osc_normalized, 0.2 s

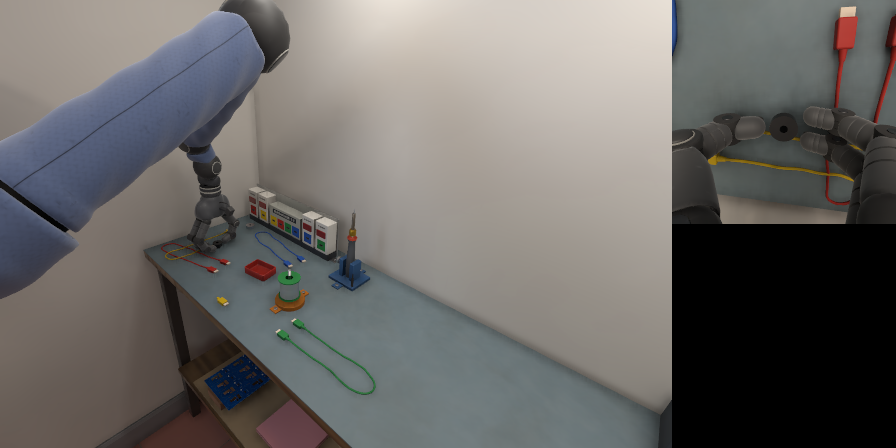R 722 -547 786, 0 0 -100, -57 82 0, 38, tips 0 -31 158, 15 29 160, -15 29 160. Base. Camera -292 -547 1354, 83 -33 -45, -35 -94 4

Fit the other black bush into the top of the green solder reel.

[0.000, 0.000, 0.000, 0.000, 0.000, 0.000, 0.63, 0.000, 0.009, 0.000, 0.000, -0.009, 0.000, 0.000, -0.010, 0.000, 0.000, 0.000, 0.000]
